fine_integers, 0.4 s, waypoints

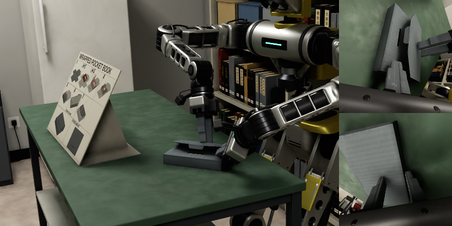R 448 75 46, 20 37 -91, -78 -49 -38, 38. L 486 196 46, 2 -82 -58, -71 -42 57, 0. Base. Camera 1334 1326 572, -50 -82 -28, -84 53 -5
44818,7523,4632,-23934,12577,-113,3798,48557,19580,4627,20582,-8488,4585,0,0,0,0

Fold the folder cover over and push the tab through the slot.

44873,7610,4229,-23954,12594,-91,3782,48494,19538,4268,20631,-8524,4490,0,14,-1,2
